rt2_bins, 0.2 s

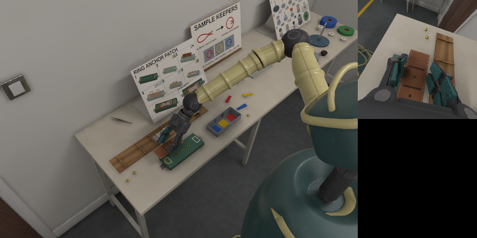R 663 -16 882, 3 65 -76, 100 -3 1, 57. Camera 69 470 1943, 48 -45 -75, -69 -73 0

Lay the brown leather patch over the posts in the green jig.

0 110 105 125 129 127 129 145
